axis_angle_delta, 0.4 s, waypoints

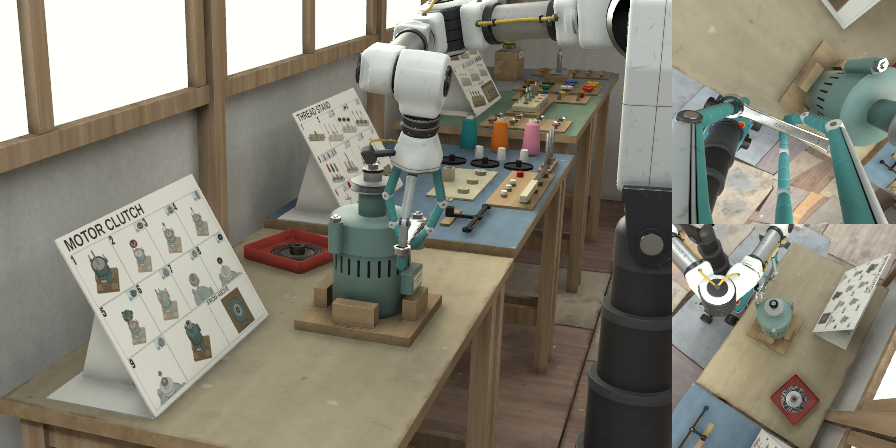R 378 -49 202, 10 -20 -98, 5 -98 20, 38, tips 0 -65 200, 6 2 199, -4 2 198. Base. Camera 59 1417 696, 28 -91 -29, -96 -29 1

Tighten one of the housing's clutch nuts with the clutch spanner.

position: 0.1 -0.4 0.0; rotation: -0.80 0.38 -0.47 2.9; gripper: 3.5; thumb: 0.0 0.0 0.0; index: -0.3 0.0 -0.1; middle: 0.6 -0.1 -0.2
base: 0.0 0.0 0.0
